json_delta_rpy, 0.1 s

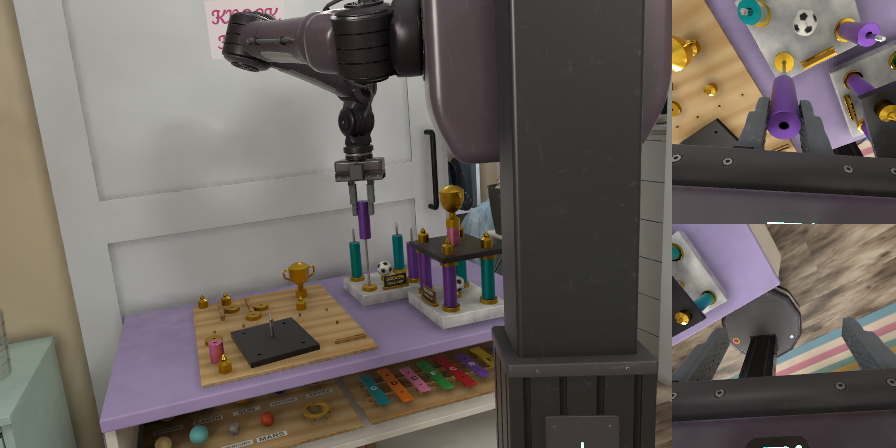R 407 -177 335, 0 0 -100, 0 -100 0, 110. L 485 288 229, 1 1 -100, -14 -99 -1, 27. Base. Camera -740 181 459, 97 14 -21, 12 -99 -9

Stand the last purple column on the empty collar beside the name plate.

{"left": {"position": {"x": 0.0, "y": 0.3, "z": -6.5}, "grip": 0.17}}
